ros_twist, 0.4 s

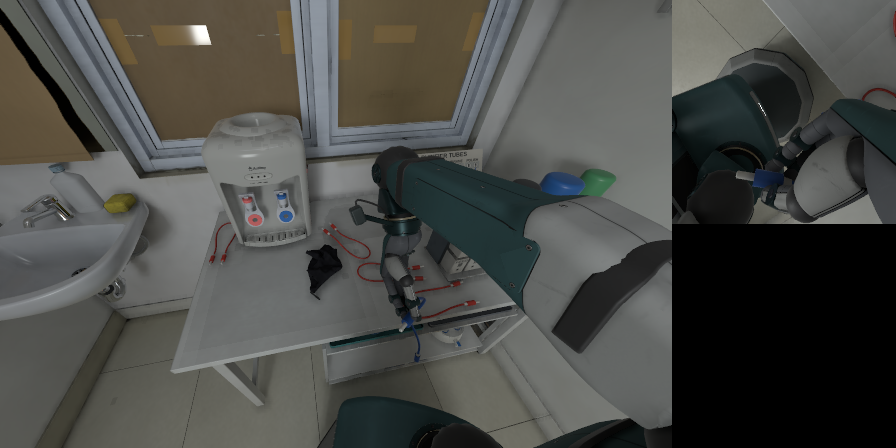R 223 105 1039, -84 -41 -36, 34 14 -93, 7, tips 14 35 124, 22 57 126, 4 56 125. Base. Camera 22 190 1397, 73 15 -66, 20 -98 0

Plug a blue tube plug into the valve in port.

twist: {linear: {x: 0.094, y: -0.171, z: 0.000}, angular: {x: -0.21, y: -0.10, z: -1.38}}
gripper: {position: 0.000}
thumb: {thumb_x: 0.000, thumb_y: 0.000, thumb_z: 0.000}
index: {index_x: 0.000, index_y: 0.000, index_z: 0.000}
middle: {middle_x: 0.000, middle_y: 0.000, middle_z: 0.000}
cmd_vel: {linear: {x: 0.000, y: 0.000}, angular: {z: 0.000}}
